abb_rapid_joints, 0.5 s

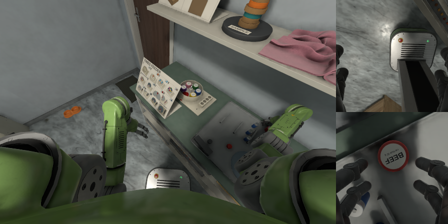R joints 51 35 19 37 148 92 -100, 456 -694 57, 9 -23 -97, -93 -37 0, 64, tips 19 -40 147, 18 40 147, -18 40 147, -18 -40 147. L joints 4 -63 88 91 110 159 -163, 325 211 180, 0 0 -100, 0 -100 0, 126, tips 18 74 147, 18 -74 147, -18 -74 147, -18 74 147. Torso joints 753. Base. Camera 101 1 785, 53 3 -85, 6 -100 0
T_ROB_R: MoveAbsJ [51.1,35.3,18.7,37.1,148.2,92.0,-99.6], vmax, fine, tool0;
T_ROB_R: g_MoveTo 63.7;
T_ROB_R: Set_thumb [18.7,-39.9,146.8];
T_ROB_R: Set_index [18.4,39.8,146.8];
T_ROB_R: Set_middle [-18.4,40.0,146.7];
T_ROB_R: Set_ring [-18.4,-39.8,146.9];
T_ROB_L: MoveAbsJ [3.5,-62.8,88.4,91.2,110.1,159.3,-163.5], vmax, fine, tool0;
T_ROB_L: g_MoveTo 126.1;
T_ROB_L: Set_thumb [18.4,74.0,146.6];
T_ROB_L: Set_index [18.4,-74.1,146.5];
T_ROB_L: Set_middle [-18.4,-74.1,146.5];
T_ROB_L: Set_ring [-18.4,74.1,146.5];
Set_torso [753.2];
Set_base [0.0,0.0,0.0];

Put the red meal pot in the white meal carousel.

T_ROB_R: MoveAbsJ [51.3,37.2,16.3,35.6,149.1,88.9,-98.1], vmax, fine, tool0;
T_ROB_R: Set_thumb [18.7,-40.1,146.8];
T_ROB_R: Set_index [18.4,39.4,146.7];
T_ROB_R: Set_middle [-18.4,40.2,146.7];
T_ROB_R: Set_ring [-18.4,-39.5,146.9];
T_ROB_L: MoveAbsJ [3.4,-62.8,88.4,91.2,110.0,159.3,-163.4], vmax, fine, tool0;
Set_base [0.1,0.1,0.0];
